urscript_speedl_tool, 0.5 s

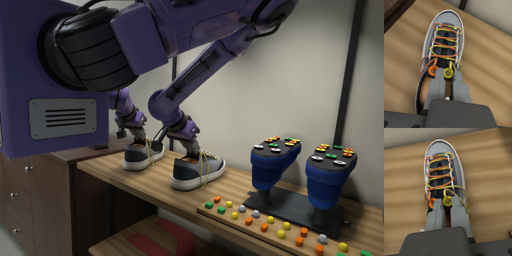R 14 197 743, 42 70 58, 81 0 -59, 13. L -191 196 898, 20 70 68, 96 0 -28, 13. Base. Camera 1124, 1 17 98, 100 -5 0

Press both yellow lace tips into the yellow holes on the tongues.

speedl(in_tool([0.010, 0.001, -0.019, 0.00, -0.18, 0.00]), a=5) # right
rq_move(221) # right
speedl(in_tool([0.010, 0.000, -0.019, 0.01, -0.17, 0.00]), a=5) # left
rq_move(221) # left
set_base([0.000, 0.000, 0.000])
